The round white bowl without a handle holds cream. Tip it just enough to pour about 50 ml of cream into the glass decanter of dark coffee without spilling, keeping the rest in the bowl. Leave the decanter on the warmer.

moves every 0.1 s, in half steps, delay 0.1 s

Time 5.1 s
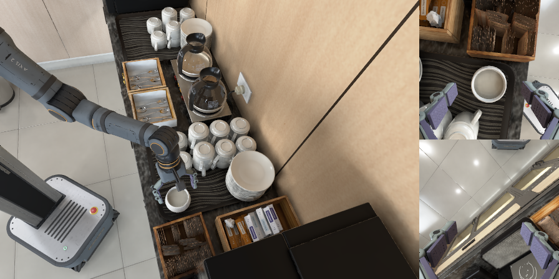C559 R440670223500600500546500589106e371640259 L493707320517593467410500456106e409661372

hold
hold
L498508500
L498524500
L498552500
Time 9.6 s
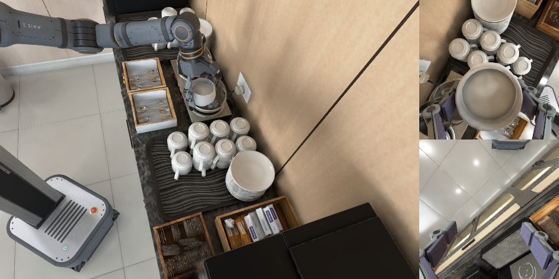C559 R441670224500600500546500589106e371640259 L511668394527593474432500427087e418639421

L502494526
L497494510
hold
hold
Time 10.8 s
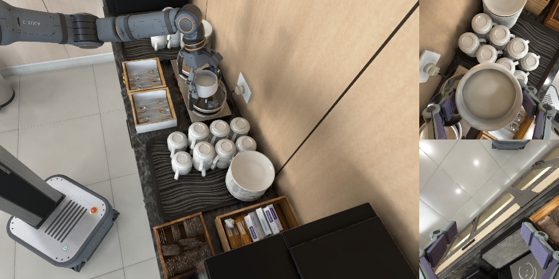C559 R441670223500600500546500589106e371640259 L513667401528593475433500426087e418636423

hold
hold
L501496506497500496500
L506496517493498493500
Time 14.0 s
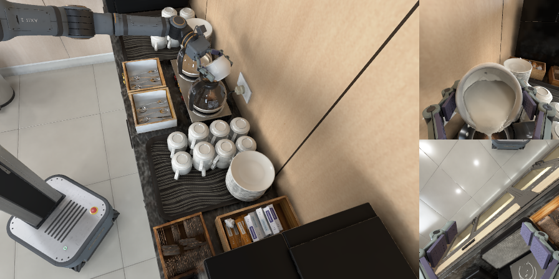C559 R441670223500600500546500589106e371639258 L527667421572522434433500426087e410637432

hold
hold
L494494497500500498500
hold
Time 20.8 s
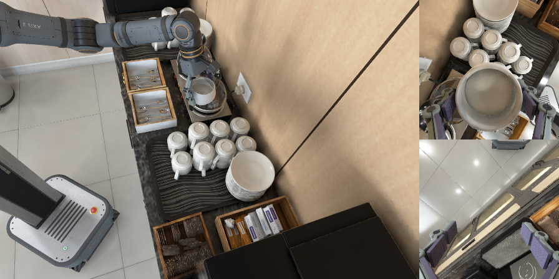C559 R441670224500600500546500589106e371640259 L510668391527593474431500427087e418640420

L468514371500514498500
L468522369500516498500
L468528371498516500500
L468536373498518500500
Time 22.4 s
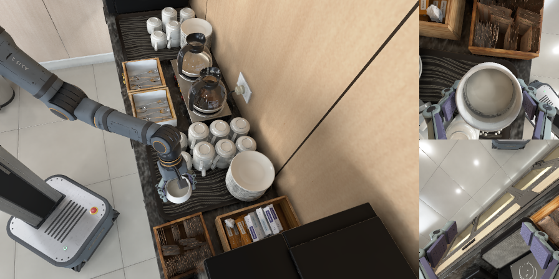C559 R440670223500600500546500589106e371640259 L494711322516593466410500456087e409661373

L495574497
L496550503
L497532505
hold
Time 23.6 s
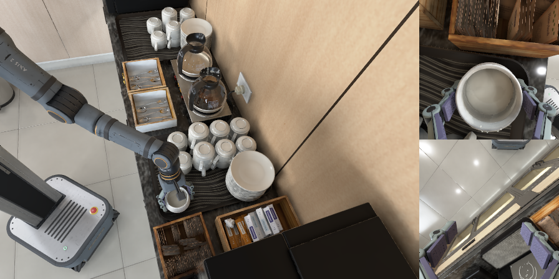C559 R440670223500600500546500589106e371640259 L493728320517593466410500456087e409660370

hold
hold
hold
hold
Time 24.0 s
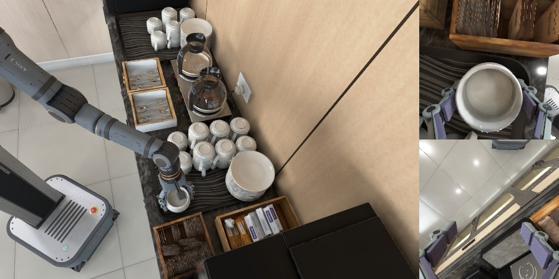C559 R440670223500600500546500589106e371640259 L494728320517593466410500456087e410660370

L496498503500500500518
hold
hold
hold
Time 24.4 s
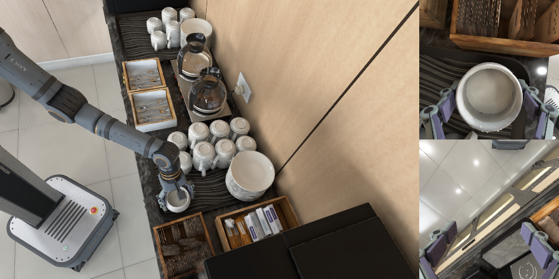C559 R440670223500600500546500589106e371640259 L494728320517593466410500456095e410660370

hold
L498496500
L498494500
L496482501
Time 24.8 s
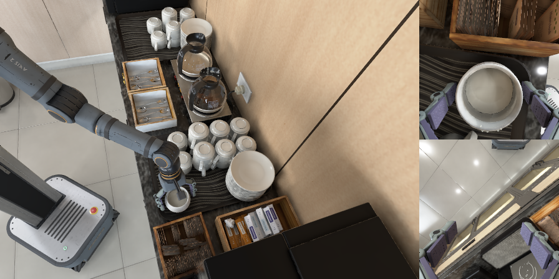C559 R440670223500600500546500589106e371640259 L494728320517593466410500456105e410660370

L496464501
L496432501
L498400500
L498380500
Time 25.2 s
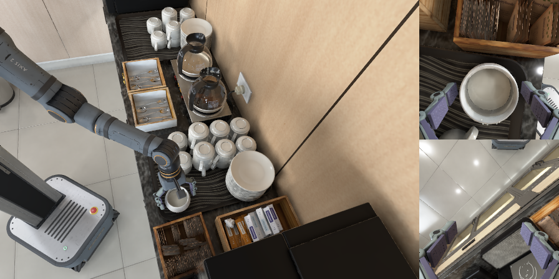C559 R440670223500600500546500589106e371640259 L494724320517593466410500456105e409661371

L496376501
L496398501
L496424501
L498456500
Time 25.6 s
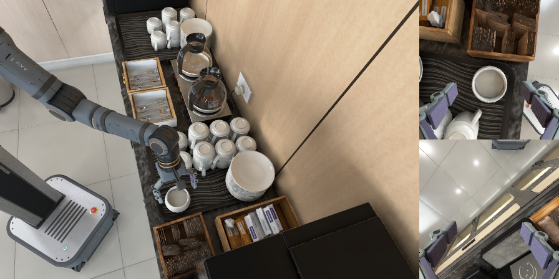C559 R440670223500600500546500589106e371640259 L493705320517593466410500455105e409661372

hold
hold
hold
hold
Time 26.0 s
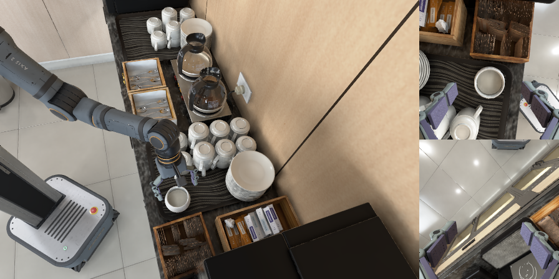C559 R440670223500600500546500589106e371640259 L494699320517593466410500456105e410660372

hold
hold
hold
hold
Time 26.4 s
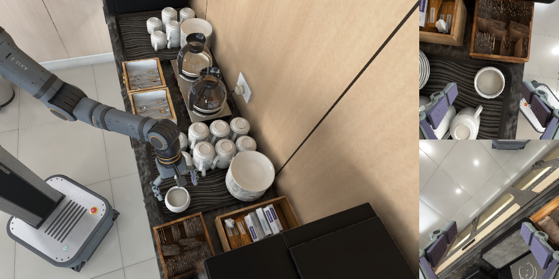C559 R440670223500600500546500589106e371640259 L494699320516593466410500456105e410660372

hold
hold
hold
hold
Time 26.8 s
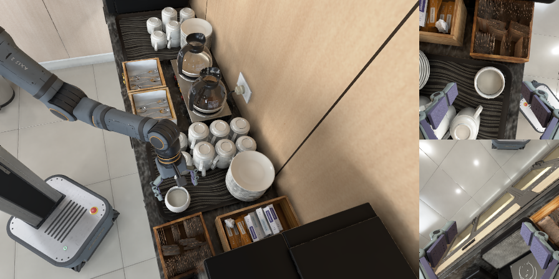C559 R440670223500600500546500589106e371640259 L494699320516593466410500456105e410660372

hold
hold
hold
hold
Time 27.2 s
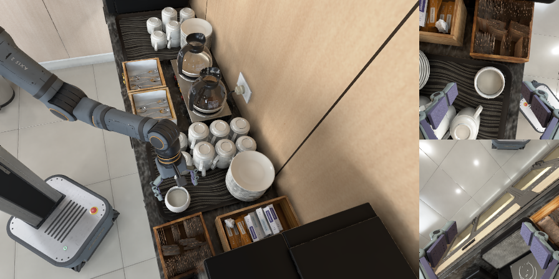C559 R440670223500600500546500589106e371640259 L494699320516593466410500456105e410660372

hold
hold
hold
hold
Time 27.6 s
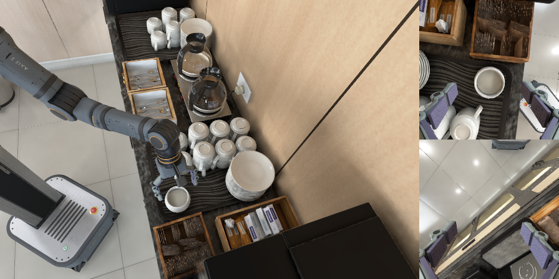C559 R440670223500600500546500589106e371640259 L494699320516593466410500456105e410660372

hold
hold
hold
hold
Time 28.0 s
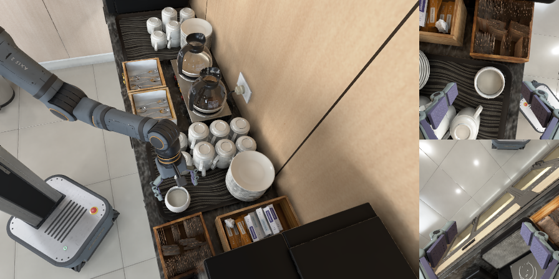C559 R440670223500600500546500589106e371640259 L494699320516593466410500456105e410660372

hold
hold
hold
hold
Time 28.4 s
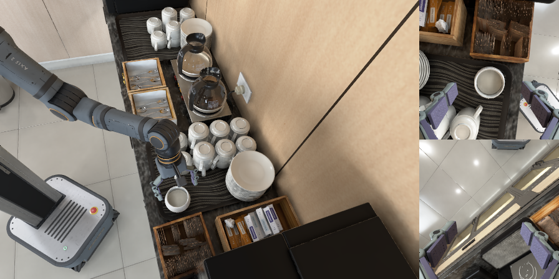C559 R440670223500600500546500589106e371640259 L494699320516593466410500456105e410660372

hold
hold
hold
hold
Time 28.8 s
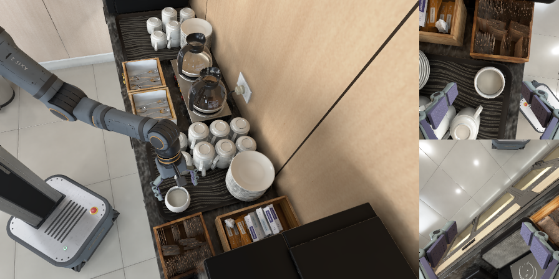C559 R440670223500600500546500589106e371640259 L494699320516593466410500456105e410660372

hold
hold
hold
hold
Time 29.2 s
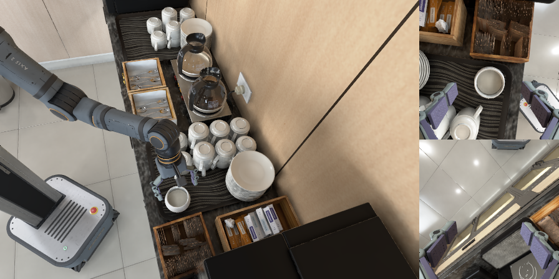C559 R440670223500600500546500589106e371640259 L494699320516593466410500456105e410660372

hold
hold
hold
hold
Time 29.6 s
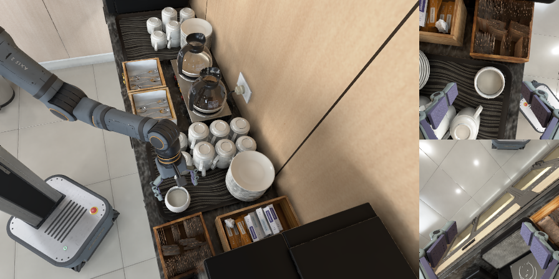C559 R440670223500600500546500589106e371640259 L494699320516593466410500456105e410660372

hold
hold
hold
hold
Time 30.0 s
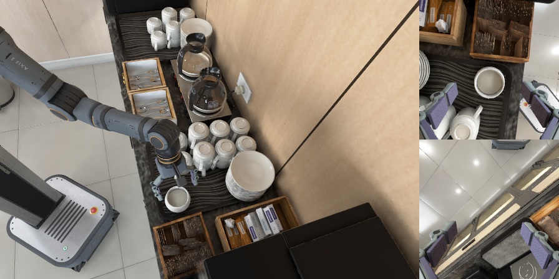C559 R440670223500600500546500589106e371640259 L494699320516593466410500456105e410660372

hold
hold
hold
hold
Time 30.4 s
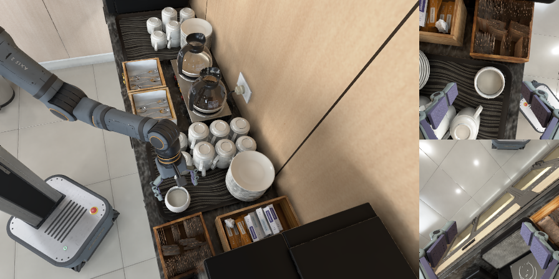C559 R440670223500600500546500589106e371640259 L494699320516593466410500456105e410660372

hold
hold
hold
hold
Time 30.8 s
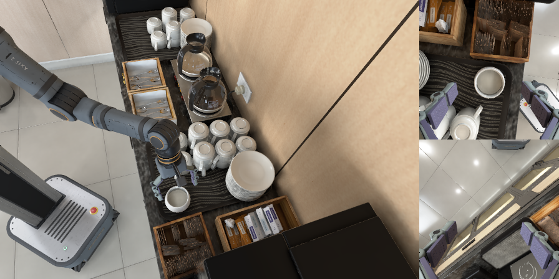C559 R440670223500600500546500589106e371640259 L494699320516593466410500456105e410660372

hold
hold
hold
hold
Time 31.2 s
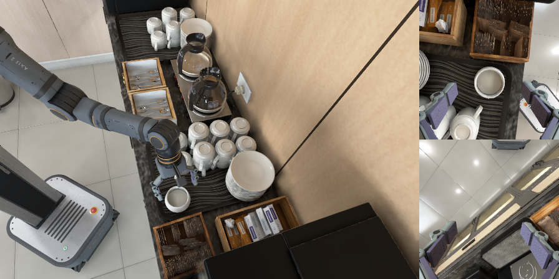C559 R440670223500600500546500589106e371640259 L494699320516593466410500456105e410660372

done
